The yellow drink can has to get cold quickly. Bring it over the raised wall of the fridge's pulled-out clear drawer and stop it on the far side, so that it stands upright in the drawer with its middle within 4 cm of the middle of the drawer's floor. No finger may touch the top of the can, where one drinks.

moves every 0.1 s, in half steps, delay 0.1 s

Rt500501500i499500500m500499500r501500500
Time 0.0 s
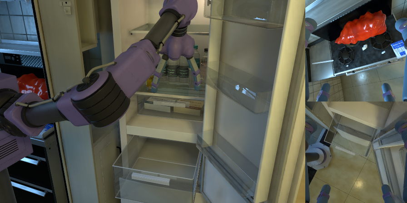C523 R514573492497590543576530443195t500390679i609500679m500609679r391500679 L246548645514573567599487495196t500610679i610500679m500390679r390500679

R494502510503500502500t500512500i488500500m500488500r512500500
R483506527506498506500
R475512546511498512500t500510499i489500499m500489499r511500499
R475516562515498517500t500506499i490500499m500490499r510500499
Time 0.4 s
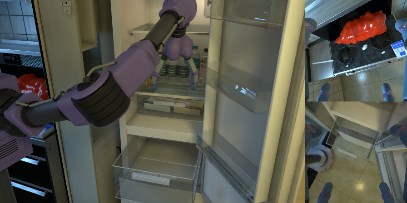C523 R511574497492588547575536445174t500403679i597500679m500597679r403500679 L246548645514573567599487495196t500610679i610500679m500390679r390500679

R480518573522500521500t500505500i490500500m500490500r510500500
R485520579525502523500t500506500i495500500m500495500r505500500
R486522581528504527500t500507500i496500500m500496500r504500500
R486522581528506527500t500501501i491500501m500491501r509500501
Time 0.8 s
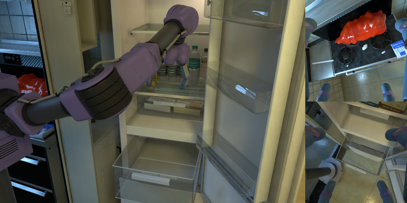C523 R507578513479577560567556451158t500411679i588500679m500588679r412500679 L246548645513573567599487495196t500610679i610500679m500390679r390500679

R486520581528508527500t500512502i474500500m500474500r526500500
R486520579529508525500t500503500i494500500m500494500r506500500
R490522575529508525500t500500499i508500499m500508499r492500499
R493524571527510524500
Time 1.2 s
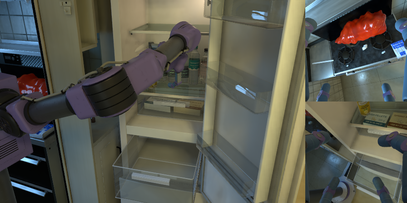C523 R503581530469560574552576461142t500415679i577500679m500577679r423500679 L246548645513573567599487495196t500610679i610500679m500390679r390500679

R497526567528512523500
R501526565528512523500
R506526558528514523500
R506524554527516522500i501500500
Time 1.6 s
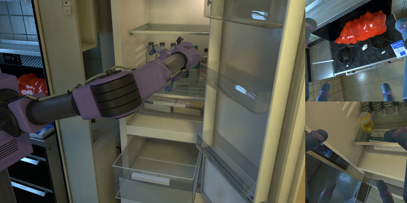C523 R503586544468539586535589472153t500413679i586500679m500586679r414500679 L246548645513573567599487495196t500610679i610500679m500390679r390500679

R502522549527518522500
R499518547527520522500
R495516542524522522500
R492516535522522521500
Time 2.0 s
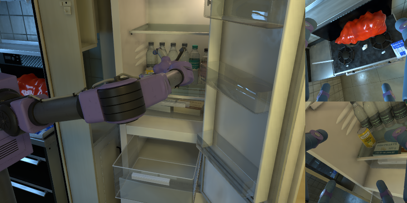C523 R503589553475519595517597485153t500413679i586500679m500586679r414500679 L246548645513573567599487495196t500610679i610500679m500390679r390500679

R492520531520526520500
R494524525516528520500
R493528519513530517500
R492530516511532516500
